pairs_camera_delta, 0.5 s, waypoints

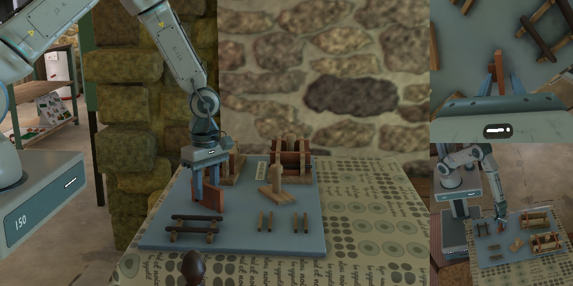R -20 118 1216, 3 95 30, -76 21 -62, 38. Camera 1249, -3 -96 -29

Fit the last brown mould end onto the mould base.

position x=+0 y=-5 z=-1 grip=-38
